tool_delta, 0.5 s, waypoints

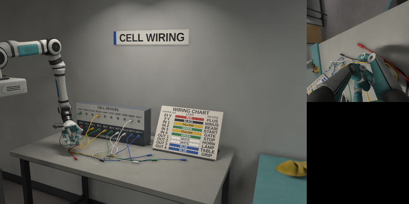R -480 563 1467, 40 70 -59, 17 57 80, 21, tips 0 28 98, 13 -5 146, -7 -11 122, -8 11 147, -26 -8 109. Base. Camera 643, 0 20 98, 100 -1 0

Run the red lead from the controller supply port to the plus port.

R513514523500501501502t500499502i500500500m498498496r500500500l500500500 B500500500
